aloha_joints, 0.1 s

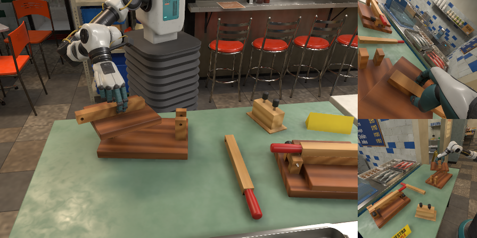R joints 20 60 111 50 -77 20, 508 -460 1009, 9 -4 -100, 99 -5 9, 24, tips 15 28 124, 24 67 125, 6 67 125, -10 42 56, -22 42 51. Torso joints 319. Base. Camera 1242 -713 1479, -69 45 -57, 54 84 0
[0.345, 1.048, 1.935, 0.874, -1.341, 0.355, 0.25, 0.015, 0.028, 0.124, 0.024, 0.067, 0.125, 0.006, 0.067, 0.125, -0.010, 0.042, 0.056, -0.022, 0.042, 0.051, 0.319, 0.000, 0.000, 0.000]

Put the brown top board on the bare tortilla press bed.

[0.414, 0.807, 2.045, 0.526, -1.585, 0.527, 0.10, 0.018, 0.058, 0.113, 0.022, 0.051, 0.120, 0.006, 0.053, 0.119, -0.010, 0.041, 0.056, -0.022, 0.042, 0.051, 0.319, 0.000, 0.000, 0.000]
